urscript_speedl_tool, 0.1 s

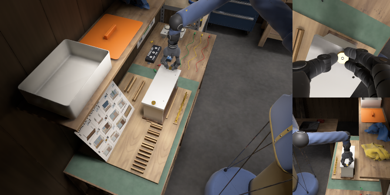R 158 1098 1115, -1 100 0, 100 1 -2, 12, tips 0 -18 176, 15 15 177, -15 18 178. Base. Camera 1332, -1 79 61, 100 1 0

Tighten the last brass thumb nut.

speedl(in_tool([0.005, 0.003, -0.004, 0.01, 0.02, 1.80]), a=5)
rq_move(255)
set_thumb([0.000, 0.000, 0.000])
set_index([0.000, 0.000, 0.000])
set_middle([0.000, 0.000, 0.000])
set_base([0.000, 0.000, 0.00])
